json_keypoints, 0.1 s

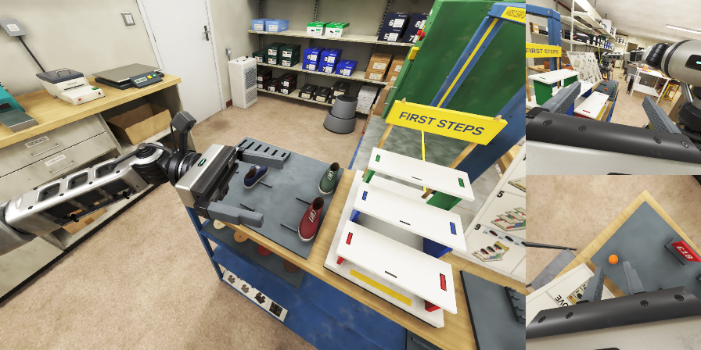R 106 -763 934, -30 -17 -94, -50 87 0, 34. L 317 -5 1128, -30 -95 3, -95 30 0, 110. Base. Camera 122 0 1340, 72 0 -69, 1 -100 0
{"right": {"points": [142.1, -742.6, 1047.2, 119.8, -786.2, 934.3, 92.9, -739.0, 934.5]}, "left": {"points": [352.4, 109.8, 1124.4, 254.7, 14.6, 1127.9, 378.8, -24.0, 1128.5]}, "base": [0.0, 0.0, 0.000]}

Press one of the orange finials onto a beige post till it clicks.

{"right": {"points": [142.3, -742.6, 1046.1, 119.9, -786.5, 933.4, 93.0, -739.2, 933.5]}, "left": {"points": [352.7, 109.7, 1124.3, 255.0, 14.5, 1127.9, 379.1, -24.1, 1128.5]}}
